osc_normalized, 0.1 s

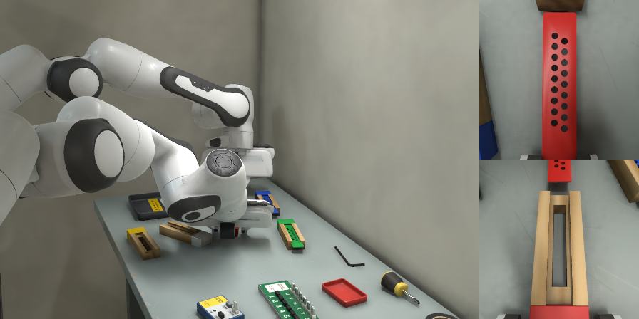R 680 213 20, 27 57 -77, 90 -43 0, 56. L 787 437 28, -15 -32 -93, -91 42 0, 24. Camera 200 -1006 596, 36 88 -30, 93 -38 1

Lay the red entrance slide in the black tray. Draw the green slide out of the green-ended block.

[-0.001, -0.007, 0.024, 0.000, 0.000, 0.000, -0.39, 0.001, 0.000, 0.020, 0.000, 0.000, 0.000, 1.00]
